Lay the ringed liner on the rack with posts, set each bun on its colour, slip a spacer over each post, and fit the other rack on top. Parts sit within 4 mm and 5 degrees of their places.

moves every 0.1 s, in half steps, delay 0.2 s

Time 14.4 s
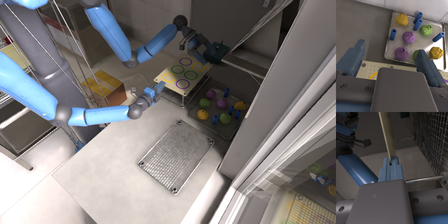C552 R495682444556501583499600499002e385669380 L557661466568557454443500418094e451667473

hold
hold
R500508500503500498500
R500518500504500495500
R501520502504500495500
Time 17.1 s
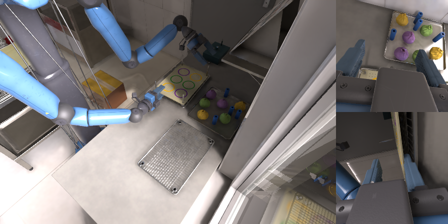C552 R494698445556509582495600493042e387668381 L557661464567559455445499417094e451667472

R480464455496500501500 L486502402504472524500
R480466441489502502500 L488504405504472524500
R479478435479506504500 L489506418504472524500
R477490429469510508500 L489508433504472524500
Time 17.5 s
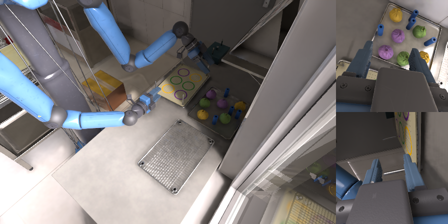C552 R489692437556510582495600492042e379670378 L554661445565570470462495408068e451667464

R473492415466512510500 L488510441501472523500
R467492399465512509500 L488512446502474525500
R466492390465510509500 L488520446504474524500
R466492390464510511500 L489528443504472524500
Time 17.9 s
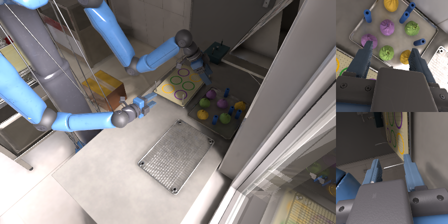C552 R484689420560529574488595472042e368671376 L552663429556581485484492402068e458664455

R466492391464512511500 L488548438504472524500
R466490390463512510500 L490568437504472524500
R465490392463510510500 L489584450503474522500
R464490390463510510500 L491588468503476519500
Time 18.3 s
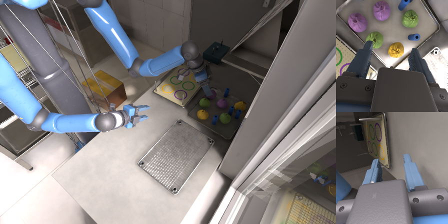C552 R476687396563552558478583449042e362671376 L549670417542591498507494400068e464660446

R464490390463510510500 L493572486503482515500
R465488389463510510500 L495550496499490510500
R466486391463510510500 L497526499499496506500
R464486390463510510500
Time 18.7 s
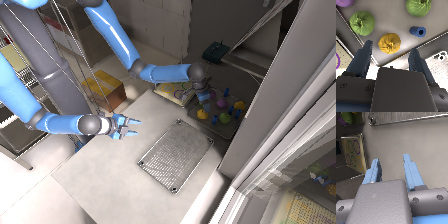C552 R468685371563569535467565431042e360671377 L548688409527596507525500403068e465658441

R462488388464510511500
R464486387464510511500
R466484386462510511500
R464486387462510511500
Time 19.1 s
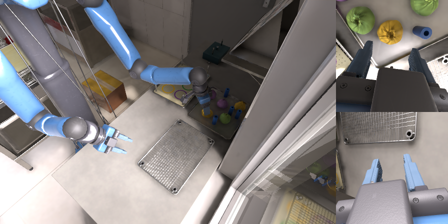C552 R459682347559580510457542420042e363671376 L547692409525597507527500404068e466658442

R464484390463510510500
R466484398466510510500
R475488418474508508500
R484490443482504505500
